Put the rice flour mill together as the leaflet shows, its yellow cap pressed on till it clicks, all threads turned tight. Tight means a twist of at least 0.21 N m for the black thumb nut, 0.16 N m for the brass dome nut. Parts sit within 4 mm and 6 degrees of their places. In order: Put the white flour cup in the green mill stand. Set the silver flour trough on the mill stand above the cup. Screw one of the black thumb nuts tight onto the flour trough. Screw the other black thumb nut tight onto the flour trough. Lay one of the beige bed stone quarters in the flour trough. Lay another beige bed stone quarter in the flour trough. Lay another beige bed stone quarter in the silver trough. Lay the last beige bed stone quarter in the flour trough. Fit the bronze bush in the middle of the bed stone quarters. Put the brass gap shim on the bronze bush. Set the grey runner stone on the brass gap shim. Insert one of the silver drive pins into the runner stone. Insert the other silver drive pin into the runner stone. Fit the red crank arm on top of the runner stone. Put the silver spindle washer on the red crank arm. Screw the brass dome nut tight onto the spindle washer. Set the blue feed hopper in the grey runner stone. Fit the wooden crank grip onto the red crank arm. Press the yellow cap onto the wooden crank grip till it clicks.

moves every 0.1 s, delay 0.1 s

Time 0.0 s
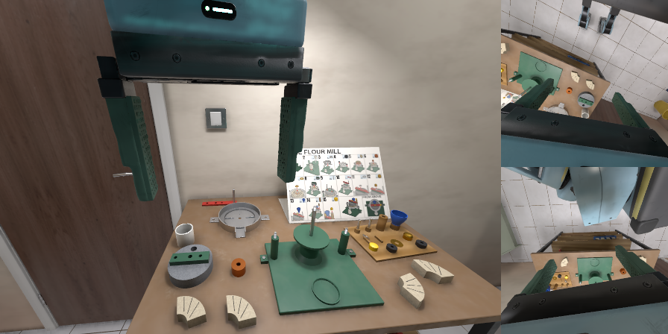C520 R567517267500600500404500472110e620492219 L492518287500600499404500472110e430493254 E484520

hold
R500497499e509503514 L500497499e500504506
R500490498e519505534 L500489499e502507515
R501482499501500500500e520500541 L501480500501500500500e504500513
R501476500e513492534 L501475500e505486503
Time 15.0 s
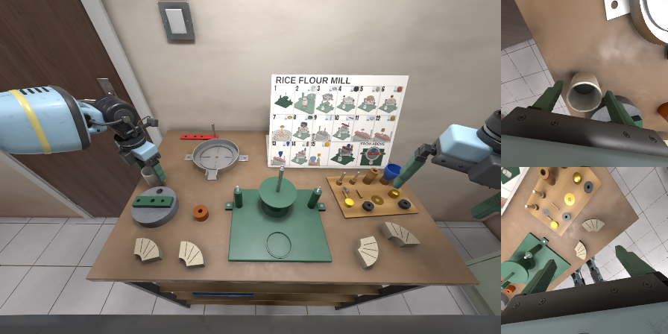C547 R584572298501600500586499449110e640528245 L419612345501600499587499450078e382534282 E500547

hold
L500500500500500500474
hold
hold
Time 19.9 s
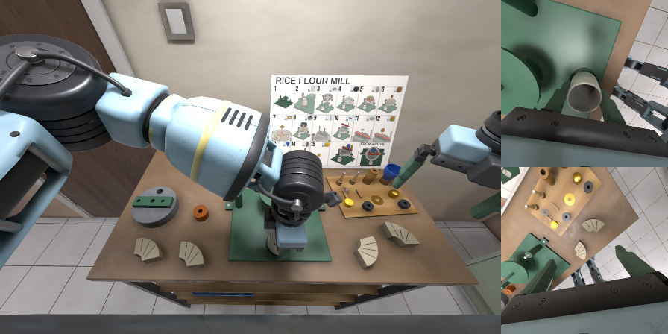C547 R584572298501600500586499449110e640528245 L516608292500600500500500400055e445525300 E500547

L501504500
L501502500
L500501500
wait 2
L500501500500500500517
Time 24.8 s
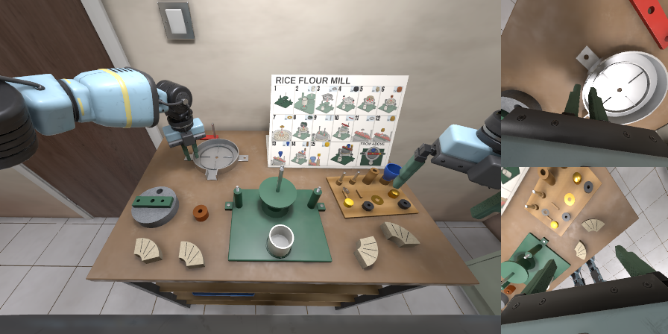C547 R584572298501600500586499449110e640528245 L448611363499600500587501549016e413531298 E500547

L500517500
L500512500
L500507500
hold
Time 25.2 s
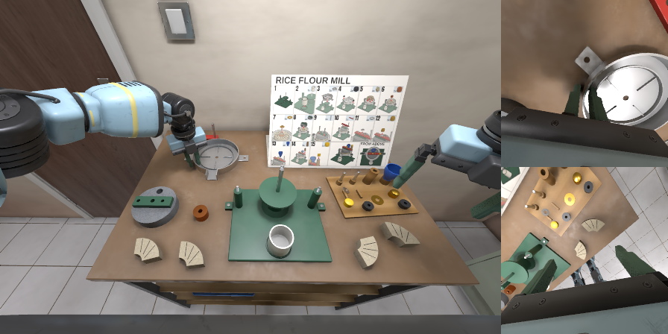C547 R584572298501600500586499449110e640528245 L447618363499600500587501549016e413536299 E500547

hold
hold
L500500500500500500484
hold
hold
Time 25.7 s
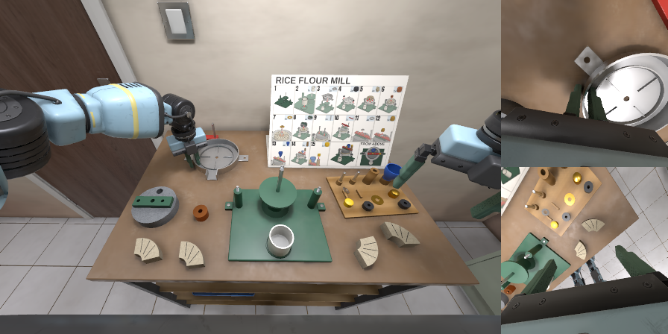C547 R584572298501600500586499449110e640528245 L448618363499600500587501549007e413536299 E500547

hold
hold
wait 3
L500487500
L500473500
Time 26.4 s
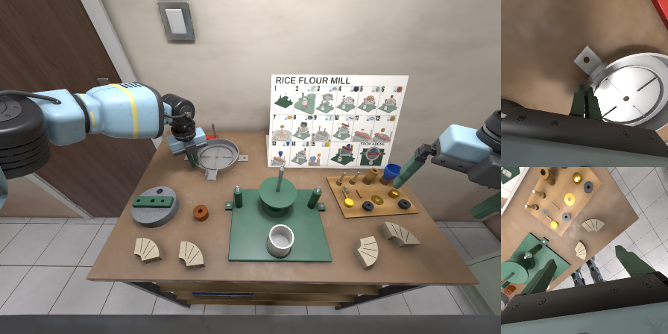C547 R584572298501600500586499449110e640528245 L447618362499600500587501549004e413536299 E500547

L501460501
L501455500
L501452500
L500453500
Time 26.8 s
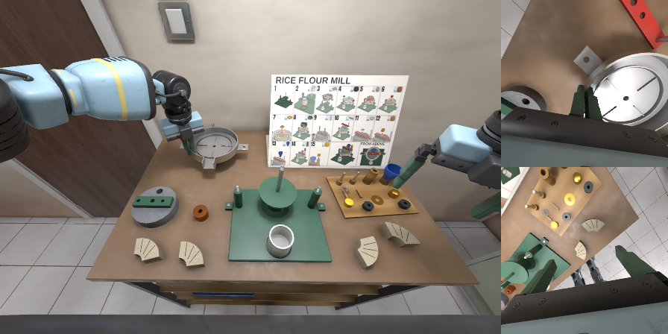C547 R584572298501600500586499449110e640528245 L448601363498600500587502549004e412529298 E500547

Re500500500 L500455500e500477494
L500455501e502479494
L501454501e505479495
L501455500
